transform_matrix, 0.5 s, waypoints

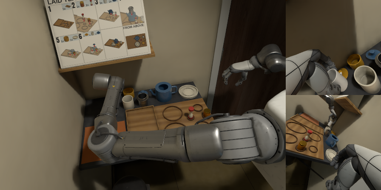R 565 -141 1007, 9 15 -99, 52 84 17, 40, tips 14 23 134, 25 79 135, 6 79 135, -11 79 131. L 742 503 1009, 13 -2 -99, -98 13 -13, 37, tips 14 -24 134, 25 -76 135, 7 -78 135, -11 -47 60. Base. Camera -147 487 1744, 73 -13 -67, -27 -96 -11
right matrix: -0.850 0.519 0.088 0.565 0.527 0.837 0.147 -0.141 0.003 0.171 -0.985 1.007; gripper: 0.040; thumb: 0.014 0.023 0.134; index: 0.025 0.079 0.135; middle: 0.006 0.079 0.135; ring: -0.011 0.079 0.131
left matrix: -0.127 -0.984 0.128 0.742 -0.992 0.126 -0.015 0.503 -0.001 -0.129 -0.992 1.009; gripper: 0.037; thumb: 0.014 -0.024 0.134; index: 0.025 -0.076 0.135; middle: 0.007 -0.078 0.135; ring: -0.011 -0.047 0.060
base: 0.000 0.000 0.000

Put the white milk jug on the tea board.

right matrix: -0.850 0.519 0.088 0.565 0.527 0.837 0.149 -0.141 0.003 0.173 -0.985 1.007; thumb: 0.014 0.022 0.134; middle: 0.006 0.078 0.135; ring: -0.011 0.080 0.131
left matrix: -0.128 -0.984 0.125 0.703 -0.992 0.127 -0.017 0.409 0.001 -0.126 -0.992 1.026; gripper: 0.023; thumb: 0.015 -0.039 0.131; index: 0.025 -0.069 0.134; middle: 0.007 -0.071 0.133; ring: -0.011 -0.046 0.060
